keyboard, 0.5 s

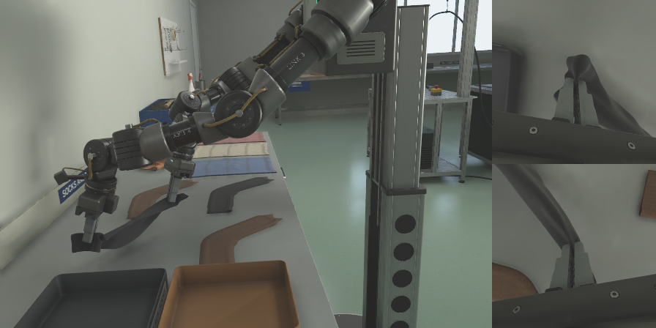R -240 406 1123, -30 94 -17, -50 0 87, 4. L -392 404 882, -34 94 1, 4 0 100, 4. Base. Camera 1321, -1 27 96, 100 5 0

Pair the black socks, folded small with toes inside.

R> d13 r15 w31 k1 j1 x4 L> d16 r15 w35 j1 x4
